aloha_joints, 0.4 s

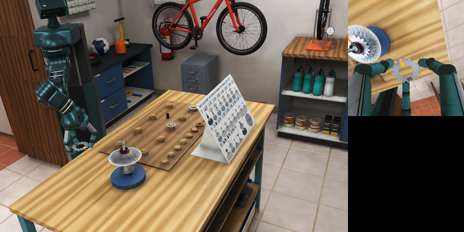R joints -13 80 39 41 -106 115, 647 207 220, 0 0 -100, 8 -100 0, 63, tips 0 -40 152, 34 20 152, -35 20 152. Torso joints 590. Base. Camera 1717 578 849, -90 0 -45, 3 100 -7
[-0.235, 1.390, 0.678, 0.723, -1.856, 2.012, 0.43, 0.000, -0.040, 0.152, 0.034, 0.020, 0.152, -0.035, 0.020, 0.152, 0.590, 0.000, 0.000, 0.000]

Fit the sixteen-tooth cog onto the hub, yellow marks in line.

[-0.235, 1.386, 0.689, 0.724, -1.861, 2.016, 0.33, 0.000, -0.036, 0.151, 0.030, 0.019, 0.151, -0.030, 0.018, 0.151, 0.590, 0.001, 0.000, 0.027]
